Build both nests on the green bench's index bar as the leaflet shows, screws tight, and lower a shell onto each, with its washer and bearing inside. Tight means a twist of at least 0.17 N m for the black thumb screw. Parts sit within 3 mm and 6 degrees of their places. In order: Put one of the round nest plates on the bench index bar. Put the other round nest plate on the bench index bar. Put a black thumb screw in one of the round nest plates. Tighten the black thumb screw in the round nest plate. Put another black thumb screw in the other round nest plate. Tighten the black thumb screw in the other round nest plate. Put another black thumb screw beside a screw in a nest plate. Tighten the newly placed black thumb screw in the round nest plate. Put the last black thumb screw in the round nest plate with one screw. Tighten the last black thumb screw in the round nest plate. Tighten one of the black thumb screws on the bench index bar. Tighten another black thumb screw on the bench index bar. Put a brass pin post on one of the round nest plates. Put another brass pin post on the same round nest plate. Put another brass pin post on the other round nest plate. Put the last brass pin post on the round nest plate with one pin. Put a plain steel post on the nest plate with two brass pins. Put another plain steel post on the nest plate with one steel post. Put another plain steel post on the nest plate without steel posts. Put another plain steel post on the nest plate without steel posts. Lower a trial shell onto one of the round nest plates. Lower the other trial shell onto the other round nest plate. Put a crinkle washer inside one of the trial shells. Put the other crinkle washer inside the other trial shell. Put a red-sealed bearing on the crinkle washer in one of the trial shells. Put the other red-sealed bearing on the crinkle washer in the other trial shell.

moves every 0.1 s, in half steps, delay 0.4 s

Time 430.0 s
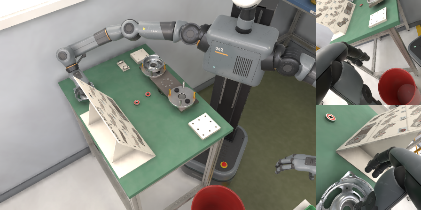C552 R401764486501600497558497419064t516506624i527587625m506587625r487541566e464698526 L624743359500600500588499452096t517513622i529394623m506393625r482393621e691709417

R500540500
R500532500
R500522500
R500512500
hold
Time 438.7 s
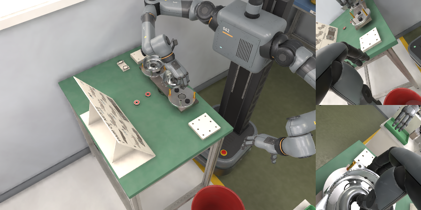C552 R520742477501600499568498427033t517520623i526570625m506570625r486542557e490698579 L596743381500600499569499427096t517513622i529394623m506393625r482393621e677709415

R526504475
R535506466500498502500
R537508465
R532512470
R523516479500500502500
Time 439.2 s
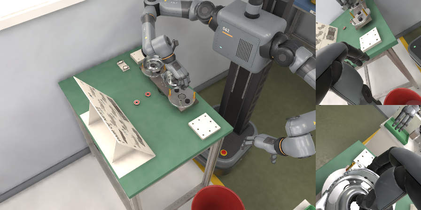C552 R522743476501600499568498427033t518520624i526570625m506570625r486542557e490699578 L595743381500600499568499427096t517513622i529394623m506393625r482393621e677709415

R512512489
R505502497
hold
hold
R500502500502498500500
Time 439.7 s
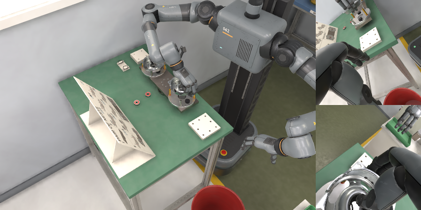C552 R530746468500600499569499427033t518520624i526570625m506570625r486542557e487703568 L595743381500600499568499427096t517513622i529394623m506393625r482393621e677709415

R500506500502496500500
R500512500
R500518500
R500520500
R500522500
R500522502
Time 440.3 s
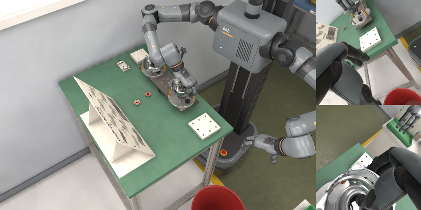C552 R530747468500600499570500428033t518520624i526570625m506570625r486542557e487704566 L595743381500600499568499427096t517513622i529394623m506393625r482393621e677709415

R500520502
R500512500
hold
hold
hold
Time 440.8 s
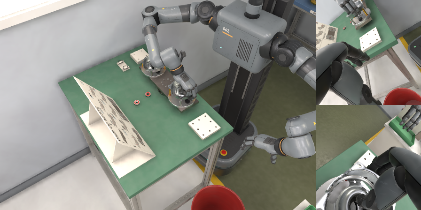C552 R530753468500600499570500429033t518520624i526570625m506570625r486542557e488707566 L595743381500600499568499427096t517513622i529394623m506393625r482393621e677709415

R500502502
R500508502
R500510500
R500510500498498500500
R500510500
R500510502500500500500t502528492
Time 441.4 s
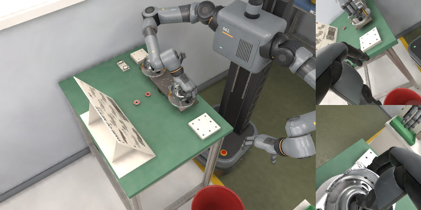C552 R530755468500600499570500429033t518520624i526570625m506570625r486542557e488707567 L595743381500600499568499427096t517513622i529394623m506393625r482393621e677709415

hold
hold
R500502500t501521495i499490497m500490497
Rt501507499i500496499m500497499
Rt500499500i500501500m500501500
